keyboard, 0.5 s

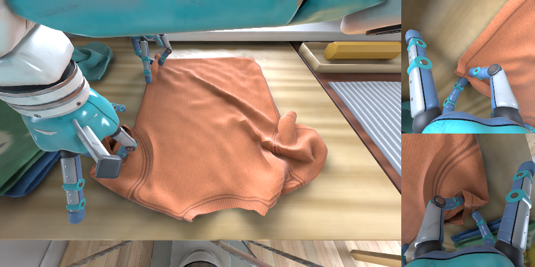R -161 222 109, -15 99 0, -99 -15 -1, 27, tips 0 -21 121, 95 0 110, 0 20 121, -95 0 110. L -127 229 399, 5 100 0, 100 -5 0, 5, tips 0 11 117, 91 0 113, 0 -7 116, -93 0 112. Base. Head 0 56. Camera 238, 0 83 56, 100 0 0

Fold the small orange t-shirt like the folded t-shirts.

R> d3 f2 x27 thumb 0 26 -16 index -10 0 8 middle 0 -32 -22 ring 10 0 7 L> d4 f3 x5 thumb 0 -11 -6 index -7 0 5 middle 0 11 -8 ring 7 0 5
